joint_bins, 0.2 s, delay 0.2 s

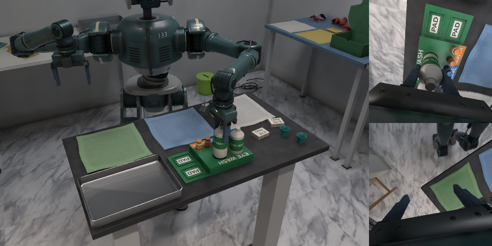R joints 102 79 -72 132 -67 110 -122, 290 -301 1025, 0 1 -100, 0 100 1, 110. L joints 95 36 -92 70 -87 92 -36, 572 245 925, 0 0 -100, -94 -35 0, 49. Torso joints 325. Base. Camera 1494 45 1575, -84 6 -54, 8 100 -1

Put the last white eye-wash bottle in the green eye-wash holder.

128 128 128 128 128 128 128 255 127 128 128 127 127 127 128 100 128 128 128 128
